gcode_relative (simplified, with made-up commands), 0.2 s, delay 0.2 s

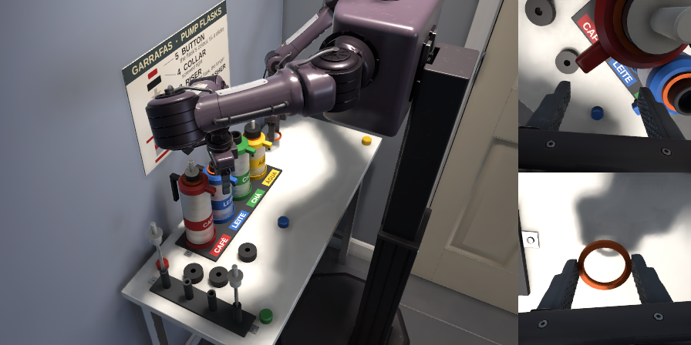R 435 -277 67, 0 0 -100, 18 -98 0, 54. L 367 191 245, 0 0 -100, 74 -68 0, 69. Base. Camera -156 964 1111, 35 -66 -67, -88 -47 0

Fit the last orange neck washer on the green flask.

T1 G91 G1 X-0.9 Y20.3 Z41.3 A0.0 B-0.1 C0.7 S47.8
